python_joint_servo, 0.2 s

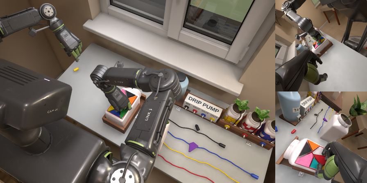R joints 90 -1 -114 92 -87 91 15, 376 13 109, 9 20 -98, -18 -96 -21, 19, tips 17 23 106, 17 71 108, 6 43 71, -10 41 63, -22 40 56. L joints 92 63 -98 87 128 -79 -85, 444 302 224, 0 0 -100, 21 98 0, 22, tips 15 -21 124, 15 -73 126, 6 -44 74, -9 -40 66, -21 -39 59. Torso joints 448. Base. Camera -13 -288 1032, 45 24 -86, 46 -89 0
right.servo_j([1.577, -0.026, -1.986, 1.604, -1.516, 1.587, 0.256])
right.gripper.move(0.019)
right.move_thumb(0.017, 0.023, 0.106)
right.move_index(0.017, 0.071, 0.108)
right.move_middle(0.006, 0.043, 0.071)
right.move_ring(-0.010, 0.041, 0.063)
right.move_little(-0.022, 0.040, 0.056)
left.servo_j([1.613, 1.105, -1.709, 1.510, 2.235, -1.371, -1.478])
left.gripper.move(0.022)
left.move_thumb(0.015, -0.021, 0.124)
left.move_index(0.015, -0.073, 0.126)
left.move_middle(0.006, -0.044, 0.074)
left.move_ring(-0.009, -0.040, 0.066)
left.move_little(-0.021, -0.039, 0.059)
torso.move(0.448)
base.move(0.000, 0.000, 0.000)

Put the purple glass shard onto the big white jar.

right.gripper.move(0.020)
right.move_index(0.016, 0.071, 0.108)
right.move_middle(0.006, 0.043, 0.074)
right.move_ring(-0.010, 0.040, 0.065)
right.move_little(-0.022, 0.040, 0.058)
left.move_index(0.015, -0.072, 0.126)
left.move_middle(0.006, -0.044, 0.075)
left.move_ring(-0.009, -0.040, 0.067)
